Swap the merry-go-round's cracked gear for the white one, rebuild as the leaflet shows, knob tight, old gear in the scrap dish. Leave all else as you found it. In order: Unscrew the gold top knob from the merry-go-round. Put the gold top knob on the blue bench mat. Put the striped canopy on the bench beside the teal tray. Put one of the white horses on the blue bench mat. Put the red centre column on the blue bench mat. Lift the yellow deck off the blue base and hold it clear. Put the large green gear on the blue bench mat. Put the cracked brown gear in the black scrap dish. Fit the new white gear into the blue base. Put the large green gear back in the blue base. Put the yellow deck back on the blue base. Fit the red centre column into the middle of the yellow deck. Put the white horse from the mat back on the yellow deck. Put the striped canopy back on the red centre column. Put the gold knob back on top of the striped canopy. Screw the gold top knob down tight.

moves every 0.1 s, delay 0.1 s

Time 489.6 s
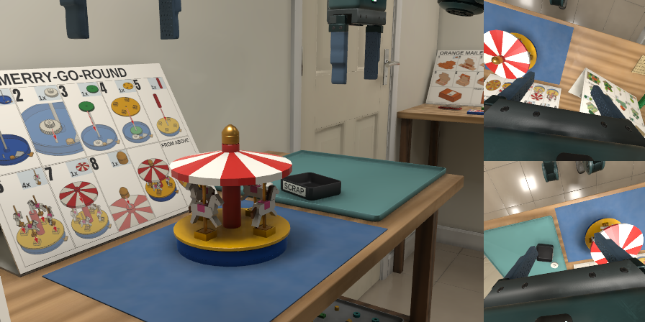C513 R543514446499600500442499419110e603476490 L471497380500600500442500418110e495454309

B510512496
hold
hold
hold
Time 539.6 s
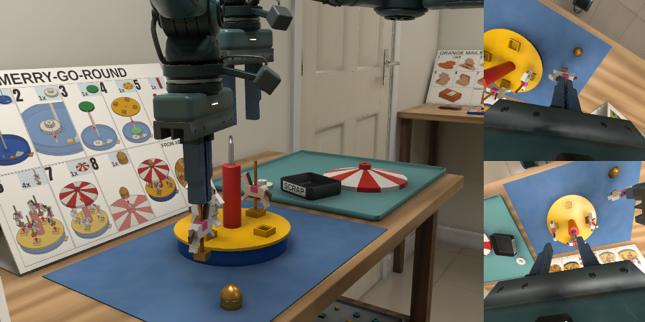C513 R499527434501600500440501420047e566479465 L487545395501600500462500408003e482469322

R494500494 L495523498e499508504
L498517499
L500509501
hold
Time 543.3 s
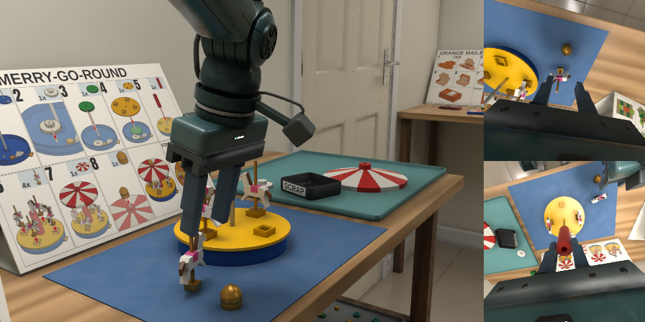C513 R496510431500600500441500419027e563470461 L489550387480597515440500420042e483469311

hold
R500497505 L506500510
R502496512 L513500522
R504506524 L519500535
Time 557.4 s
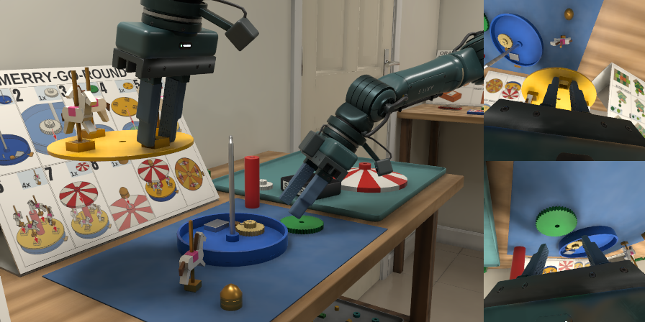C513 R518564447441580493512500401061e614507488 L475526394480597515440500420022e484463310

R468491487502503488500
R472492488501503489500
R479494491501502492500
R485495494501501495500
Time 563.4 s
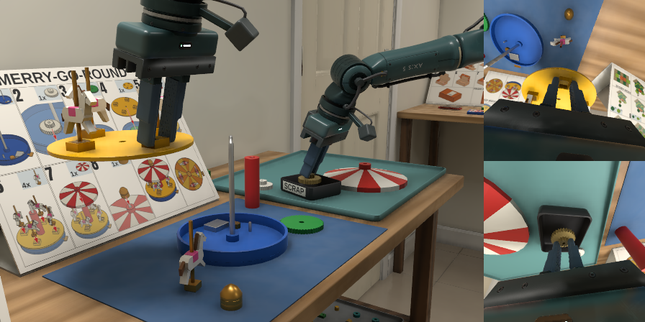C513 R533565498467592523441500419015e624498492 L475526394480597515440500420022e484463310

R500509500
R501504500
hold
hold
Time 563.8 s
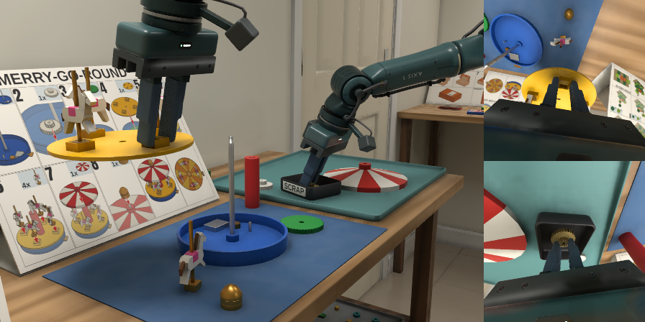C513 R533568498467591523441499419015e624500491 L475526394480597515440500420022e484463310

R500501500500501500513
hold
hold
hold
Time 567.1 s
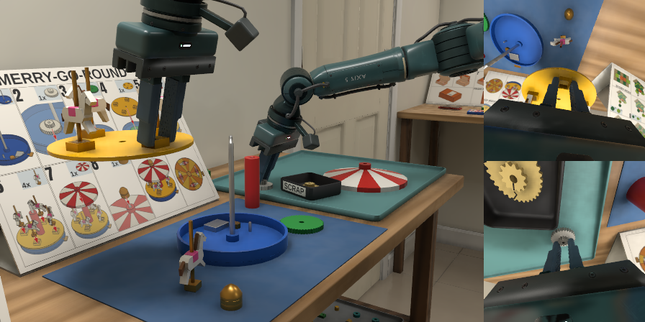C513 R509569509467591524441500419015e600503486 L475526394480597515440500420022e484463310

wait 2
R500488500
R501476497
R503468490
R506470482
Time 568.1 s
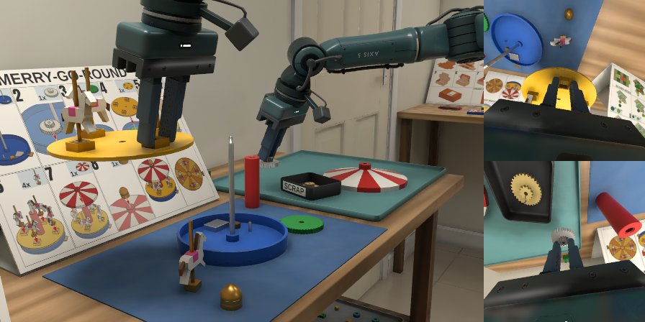C513 R512555499465591523445500417015e605497489 L475526394480597515440500420022e484463310

R510504460500488499500e509498503
R509505452499487500500
R506505447499485500500
R503506444499484500500
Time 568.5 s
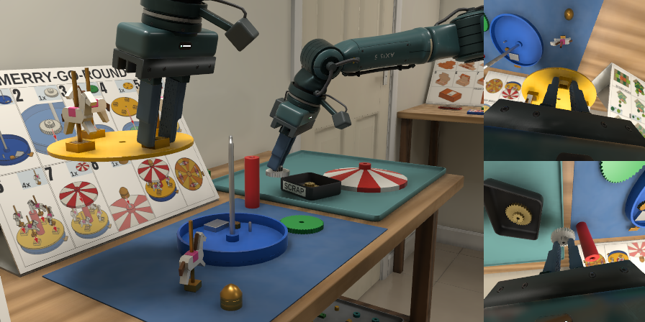C513 R516556482462591516460500408015e609497490 L475526394480597515440500420022e484463310

R497507444500484500500
R491507445500483500500
R484507448500483500500
R479507451500484500500
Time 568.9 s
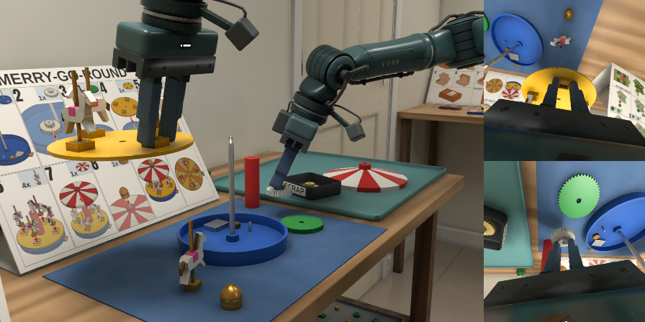C513 R514559462460591508481500402015e604500488 L475526394480597515440500420022e484463310

R477507458500486500500
R478505468499488500500
R483504478499491500500
R488502486500494500500
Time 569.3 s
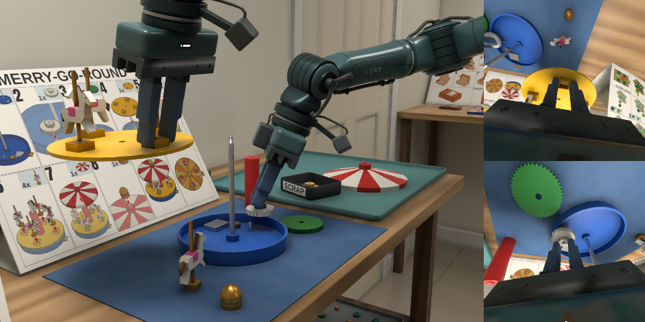C513 R504562443459591499503500400015e591502482 L475526394480597515440500420022e484463310

R494501493
R497500497
hold
hold
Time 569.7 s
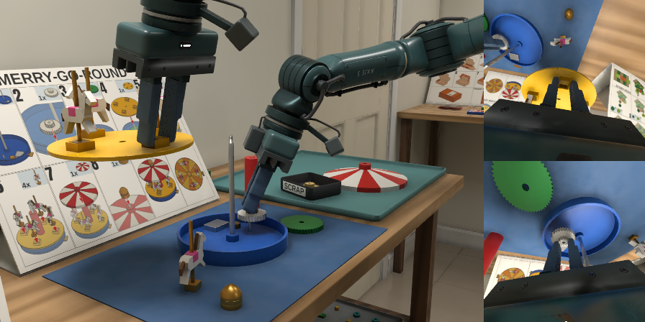C513 R502562440460591497507500400015e588503480 L475526394480597515439500420022e484463310

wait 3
R500502500
R499503500
R498504500
R498505500
R500508500
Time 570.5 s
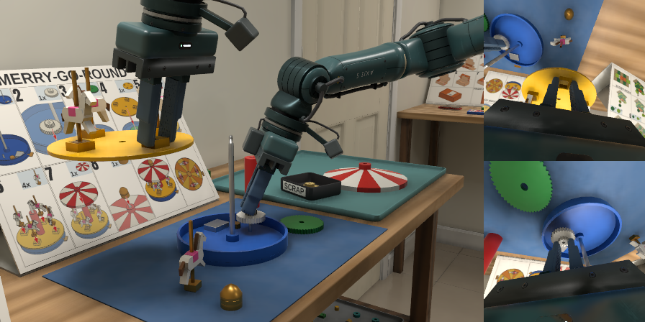C513 R501563440460591497507500400015e587503480 L475526394480597515440500420022e484463310

R500509500
R500510500
R500510500
R500506500
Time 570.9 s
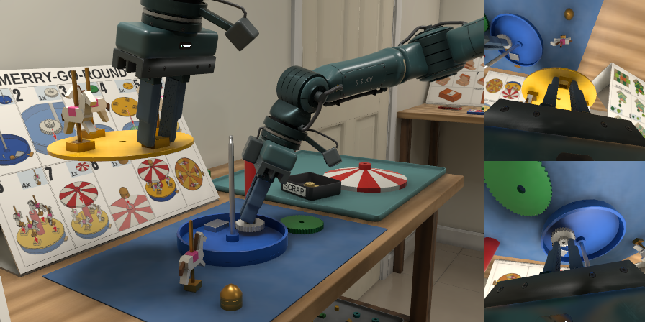C513 R501567440460591497507500400015e587505479 L475526394480597515440500420022e484463310

hold
hold
R500502500500500500513
hold
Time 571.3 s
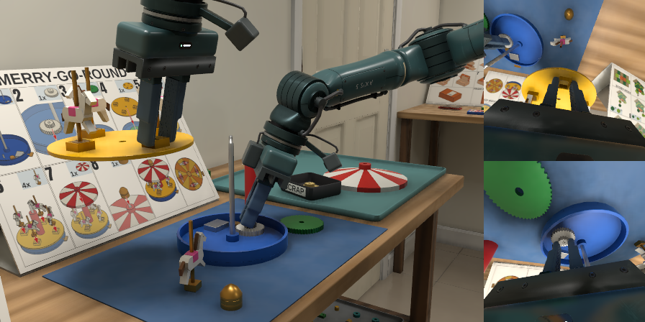C513 R501568440459591498507500400015e587505479 L475526394480597515440500420022e484463310

R500501500
hold
R501495501
R502486501
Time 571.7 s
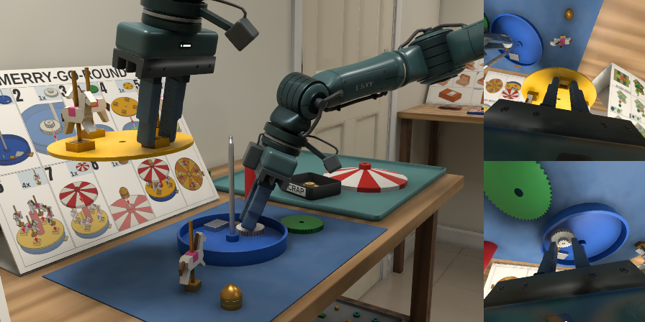C513 R501569440460591498507500400028e587506479 L475526394480597515440500420022e484463310

R504483502500499501500
R507488503500499502500
R510494504499499503540
R512497505499499505540
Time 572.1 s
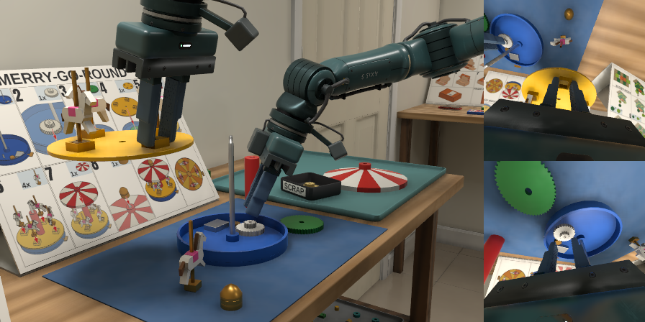C513 R503563441458591497508500400028e589503481 L475526394480597515440500420022e484463310

R518499508499498508540
R527500512499497511540
R533500513499497512538
R531499512498497512500
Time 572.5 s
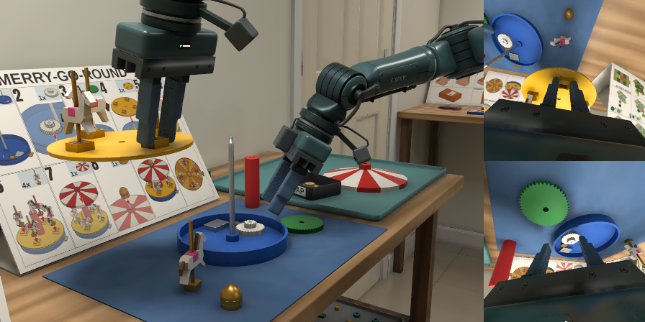C513 R513563445447584494511500401060e602504486 L475526394480597515440500420022e484463310

R525499510498498509500
R517499507499499506500
R510500504500499504500
R505500502
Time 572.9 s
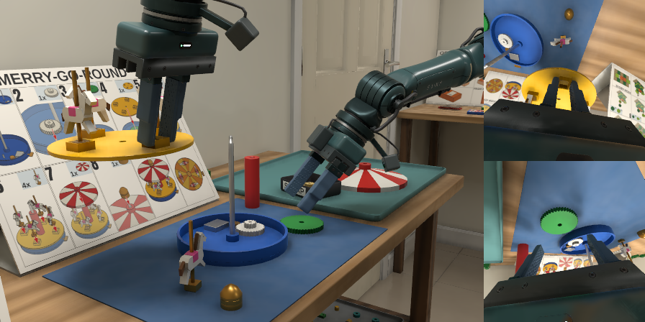C513 R522562448437577491513500401085e619504490 L475526394480597515440500420022e484463310

R502500501
hold
hold
R500511500
R501521500499500500500
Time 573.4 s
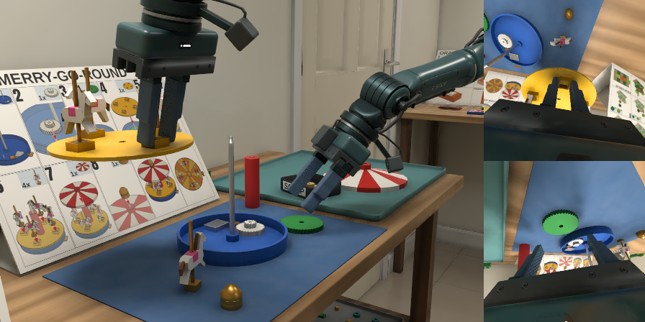C513 R523562449436577491514500401085e621504490 L475526394480597515440500420022e484463310

R501523500
R500517501
R500510500
R500504500
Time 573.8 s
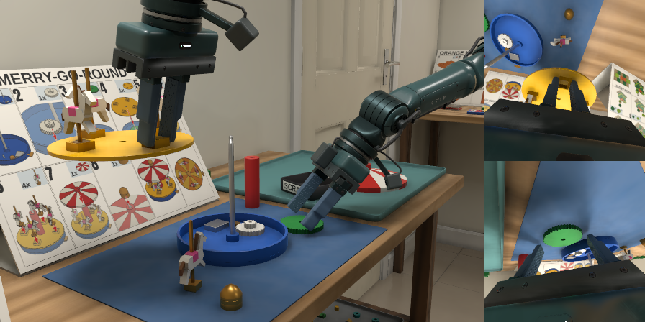C513 R523570449436577490514499401085e621508489 L475526394480597515440500420022e484463310

hold
hold
R500500500500500500460
R500500500500500500460
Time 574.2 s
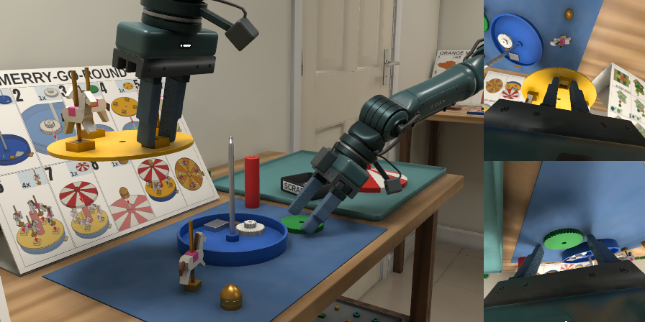C513 R523571449436577491514499401085e621509489 L475526394480597515440500420022e484463310

R500500500500500500460
R501500500500500500460
R501500500500500500490
R500500500500500500490
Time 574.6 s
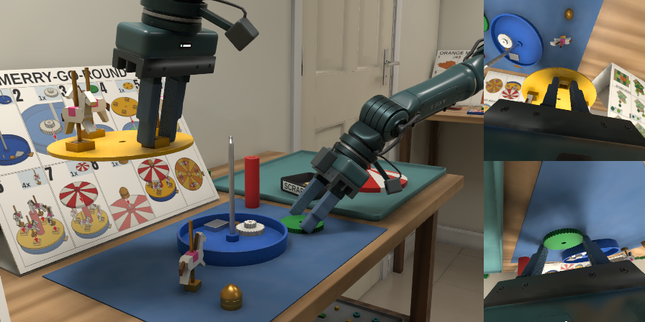C513 R523571449436577491514499401068e621509489 L475526394480597515440500420022e484463310

R500500500500500500490
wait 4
R500489500
R500476500
R500462501
R500453500
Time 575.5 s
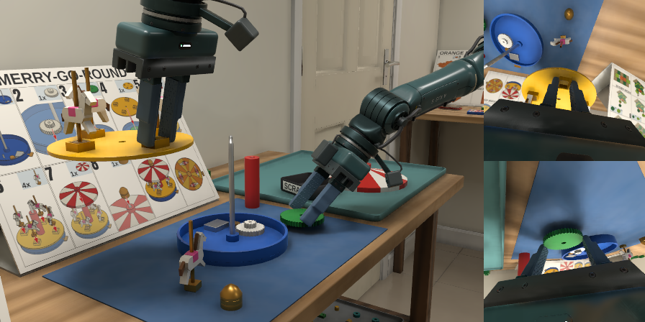C513 R523567449436577491514499401068e622506489 L475526394480597515440500420022e484463310

R499448500
R498448499
R493450496
R486453492
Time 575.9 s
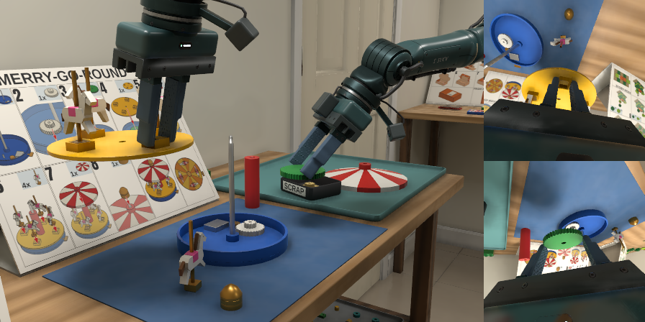C513 R523546449436576491514499401068e622497492 L475526394480597515440500420022e484463310

R475461485
R467470479
R460479475
R460487475
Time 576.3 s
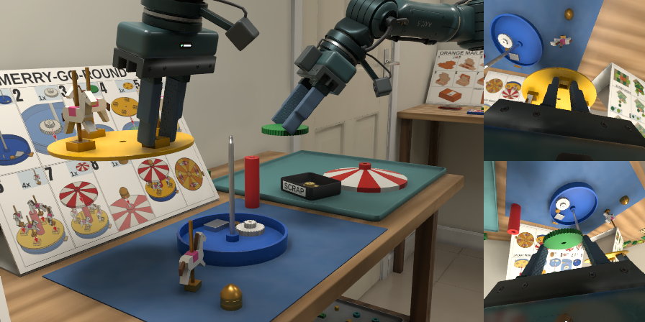C513 R513529443436577490514499401068e609491491 L475526394480597515440500420022e484463310

R462492476
R468494480
R479501487
R488506492
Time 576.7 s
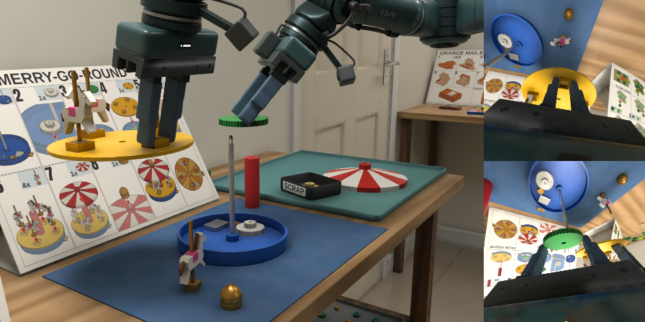C513 R499525434437577490514499401068e591490485 L475526394480597515440500420022e484463310

R495507496
R498504499
hold
R500500500501500500500
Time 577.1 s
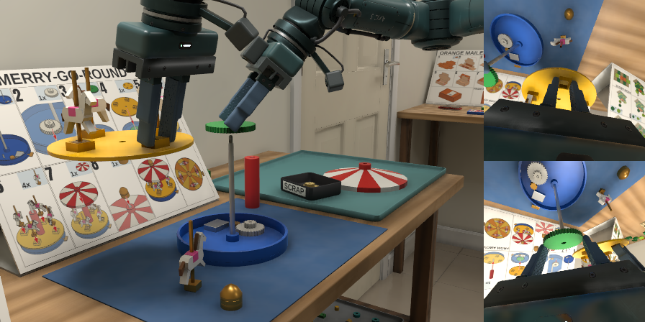C513 R494527431436576490514499401068e588491483 L475526394480597515439500420022e484463310

hold
hold
hold
R500502500
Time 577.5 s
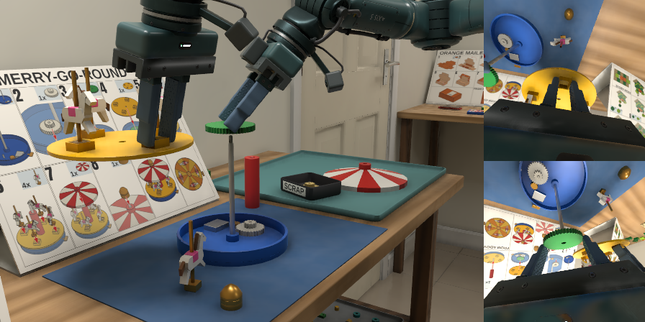C513 R494527431436577491514500401068e588491483 L475526394480597515440500420022e484463310

R499505500
R499508500
R499512500
R500518500
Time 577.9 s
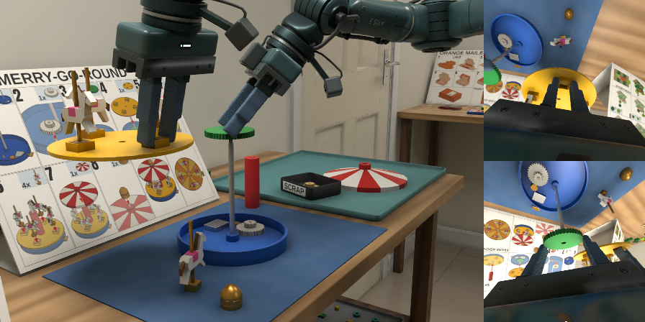C513 R494529431436577491514500401068e588492483 L475526394480597515440500420022e484463310

R499527500
R499537501
R499543500
R500547500
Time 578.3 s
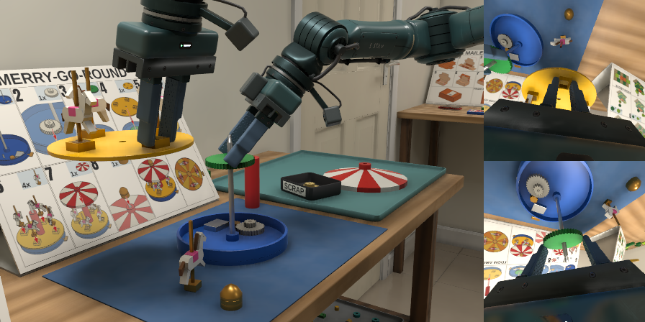C513 R494542431437577491514500401068e588497482 L475526394480597515440500420022e484463310

R500546500
R499542501
R499537501
R499527500
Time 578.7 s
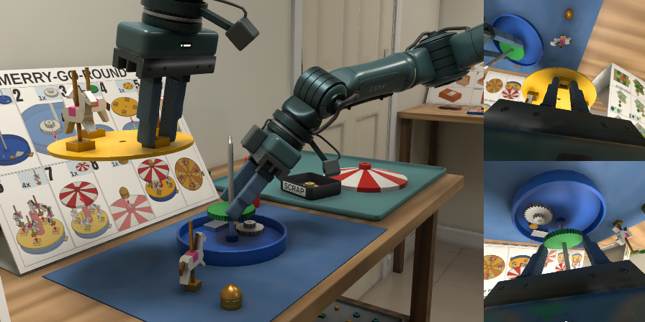C513 R494559431436577491514500401068e589507479 L475526394480597515440500420022e484463310

R500517500
R500509500
hold
hold
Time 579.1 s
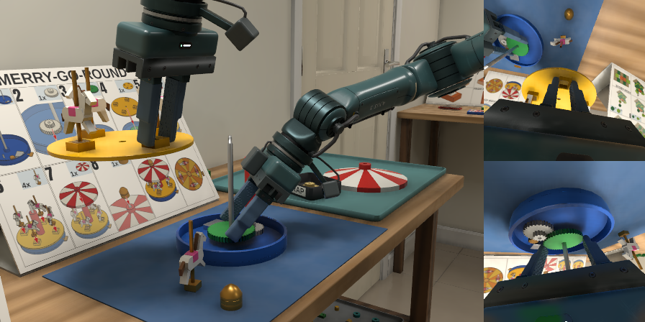C513 R494567431436576491514500401068e590511478 L475526394480597515440500420022e484463310

R499501500499500500512
hold
hold
hold
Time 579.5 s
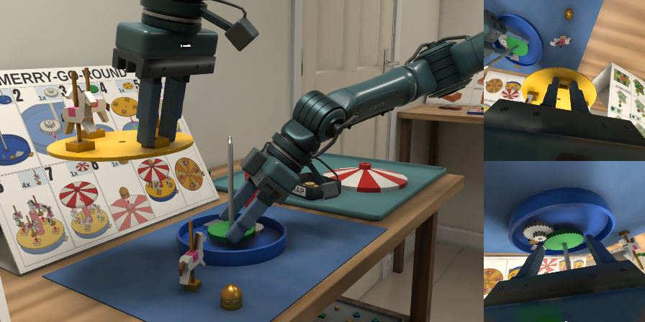C513 R494568431436576490514499401080e590511478 L475526394480597515440500420022e484463310

R501498500
R502489501
R503481502501501500500
R504482502501502498500
R507489504500504496466
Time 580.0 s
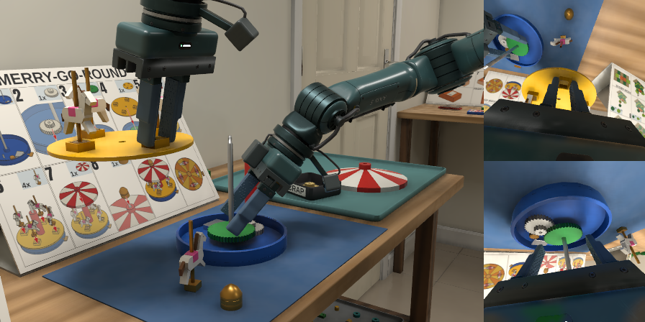C513 R495563431436576491514500401080e590509479 L475526394480597515440500420022e484463310

R513492508500507493500 L501499501
R519492512501510490500 L503499502
R521490516501513488500 L506499505
R521489520500514487500 L509500507
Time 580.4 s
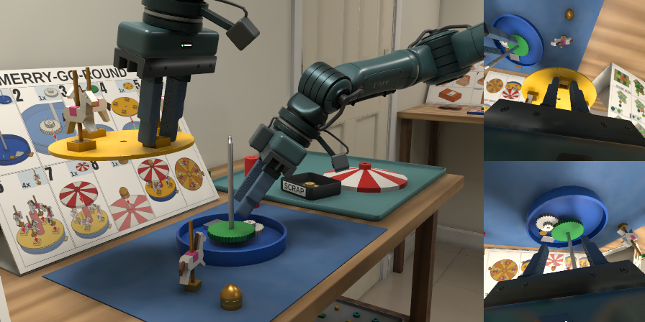C513 R500559435443582497504499400059e591506481 L476526394480597515440500420022e484463311

R518488524499515486500 L512500510
R515489526498515486500 L514499513
R511489528498515486500 L518499516
R508488530497515487500 L521500518e500493522
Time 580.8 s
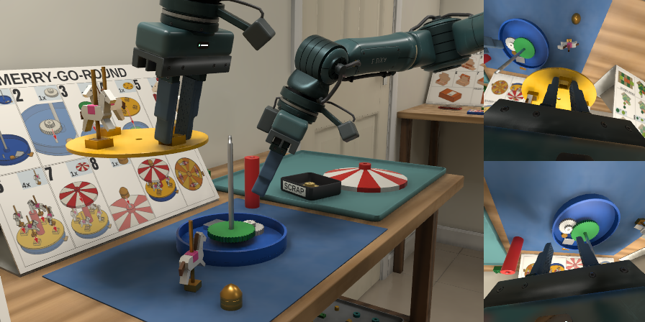C513 R508554444460592506482499402046e591500483 L481526399480597515440500420022e484462315

R504487533496514487500 L523500520
R501488536496514487500 L524499522
R496487537495514487500 L525499523
R493488538494514488500 L525500522
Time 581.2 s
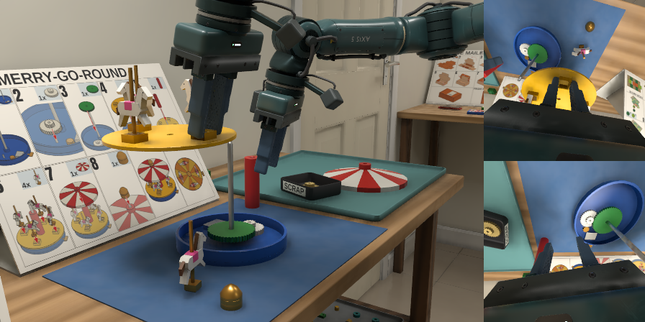C513 R510549458480598508462499408046e589495483 L490526407479597515440500420022e484460326

R491488536495513490500 L524500521
R491491531496511492500 L522499520e506495527
R492493523497508494500 L520499518
R495496516498505496500 L517499515
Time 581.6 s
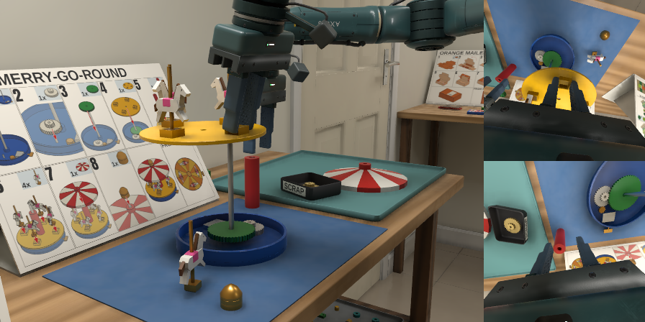C513 R507545471495600503447499415046e583491480 L499526415480597515440500420022e485459337

R497497508499503498500 L514500512
R498498503 L511500509
L508499507
L505499505
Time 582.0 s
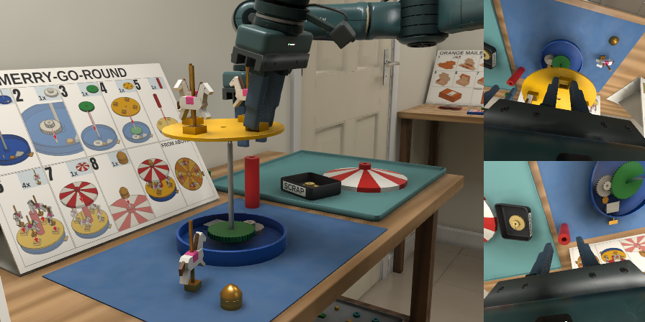C513 R505543477500600499441500419046e580490478 L507526421480597515439500420022e487458345

hold
hold
hold
hold
L500500500500500501500
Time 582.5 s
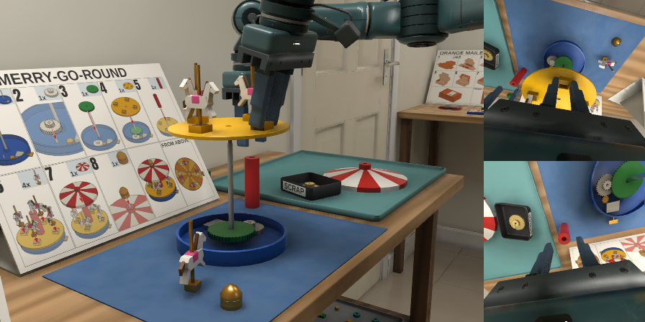C513 R505543477500600500441500419046e580490478 L508526423480597516439500420022e488458346

hold
hold
L500499500
R500502500
R500508501 L500501500
